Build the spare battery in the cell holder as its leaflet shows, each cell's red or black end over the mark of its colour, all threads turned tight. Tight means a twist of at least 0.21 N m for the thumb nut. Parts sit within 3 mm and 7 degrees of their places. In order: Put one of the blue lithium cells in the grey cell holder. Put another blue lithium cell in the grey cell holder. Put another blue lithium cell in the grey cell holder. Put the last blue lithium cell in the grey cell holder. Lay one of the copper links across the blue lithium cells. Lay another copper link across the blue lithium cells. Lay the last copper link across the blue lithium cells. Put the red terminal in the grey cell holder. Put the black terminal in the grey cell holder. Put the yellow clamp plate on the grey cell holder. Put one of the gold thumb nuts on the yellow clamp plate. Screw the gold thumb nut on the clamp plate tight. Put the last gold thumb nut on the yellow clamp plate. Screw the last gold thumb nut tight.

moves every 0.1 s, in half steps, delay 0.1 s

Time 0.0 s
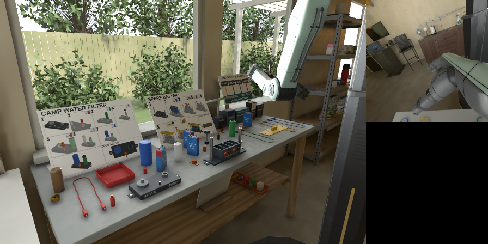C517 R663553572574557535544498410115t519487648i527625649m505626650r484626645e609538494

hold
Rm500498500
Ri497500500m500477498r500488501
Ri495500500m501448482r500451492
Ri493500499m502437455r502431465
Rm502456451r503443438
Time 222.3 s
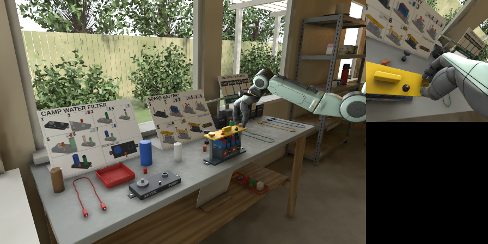C517 R573584520500600500472500596024t519533649i531576651m508575651r487548579e655547444

Rt503529491i498486496m499489495r500500496
R500500500500506500500t502523493i498489496m499491496
R500500500500520500500i498488496r500500496
R500500500500532500500t503522493r500500497
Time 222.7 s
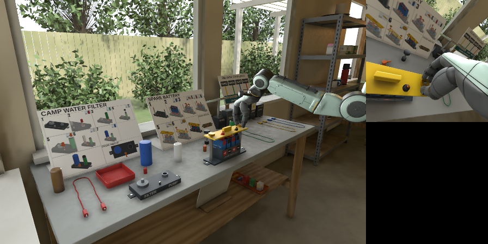C517 R573584520500600500476500597020t518536649i531575650m508575650r487548576e653546444

R500500500500534500500t505523493m500489495r500500497
R502500500500534500500t506526491i498487495m500487494r500501497
R502500500500536498500t508529490i498486495m499485493r500501497
R502500500500536498500t509530489m498484493r500501497
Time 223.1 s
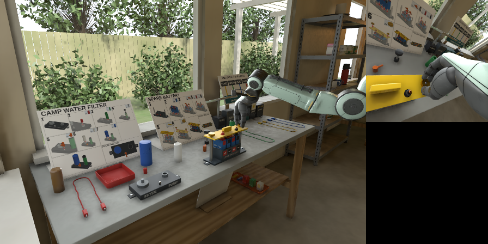C517 R573584520499600500501500600019t516536648i531573650m509577650r487549571e648543445

R504500501500536500500r500501497
R504498501500536500500m499483493r500501498
R504498501498536500500
R504498501498536500500i496487495m500485493r500501499
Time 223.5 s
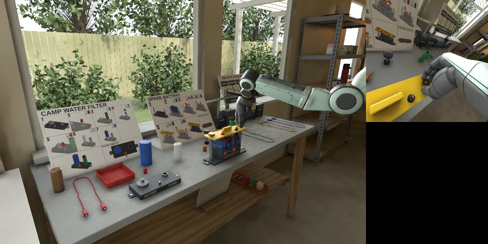C517 R573584520500600501525499597017t516538648i532572649m507575650r487550568e643539446

R504500501500536498500
R504498501500536498500t511528490
R506498501498536500500
R506500501498536500500
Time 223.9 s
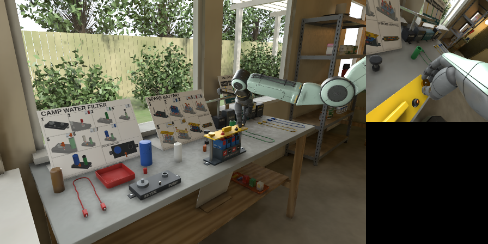C517 R573584520500600501550499587017t515538648i532572649m507576650r487551567e636532449

R506500499498536500500t513529489
R506500499498536500500
R506500499498538498500
R506500497500538498500t515529489m500484493
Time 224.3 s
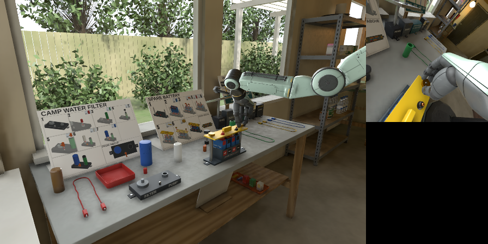C517 R572584521499600500570500571017t514538648i532571649m507576650r487551567e629524453

R506500497500536500500
R506500497498530500500
R508500497498518500500t517529489
hold
